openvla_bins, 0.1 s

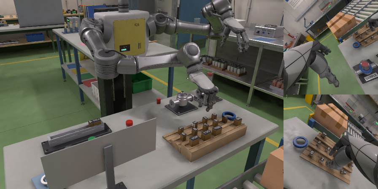R 265 50 928, -1 90 44, 52 38 -77, 12, tips 15 31 134, 16 71 135, 7 47 80, -11 43 71. L 455 -236 1113, 0 90 44, -56 -36 75, 104, tips 9 10 133, 25 -112 135, 7 -113 135, -11 -113 131. Base. Camera 548, -1 -90 -44

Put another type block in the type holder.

130 133 131 128 128 128 30 128 128 128 128 128 128 128 128 128 128 128 128 128 128 128 128 128 128 255 128 128 128 128 128 128 128 128 128 128 128 128 128 128 128
